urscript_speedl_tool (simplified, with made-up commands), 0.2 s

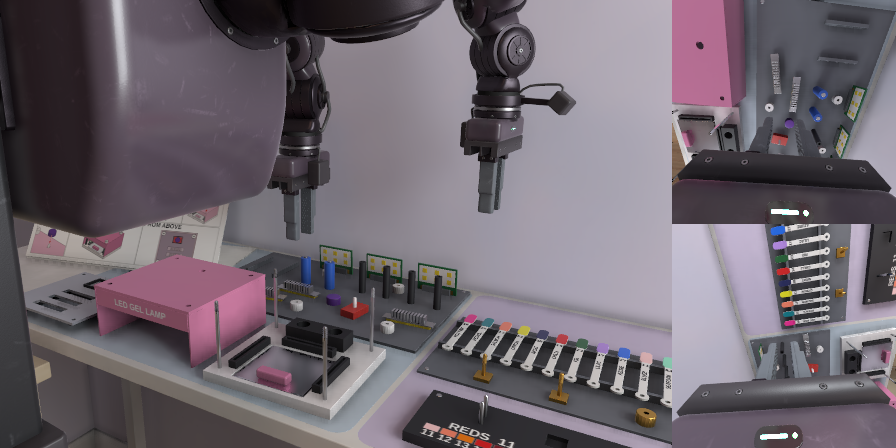R 222 187 800, 0 100 0, -55 0 -84, 18. L -55 252 882, 0 100 0, 49 0 87, 32. Base. Camera 375, 0 27 96, 100 -1 0

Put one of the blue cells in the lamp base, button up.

right: speedl(in_tool([0.000, 0.000, 0.000, 0.00, 0.00, 0.00]), a=5)
right: rq_move(213)
left: speedl(in_tool([0.106, 0.206, 0.102, 0.00, 0.00, 0.00]), a=5)
left: rq_move(181)
set_base([0.000, 0.000, 0.00])
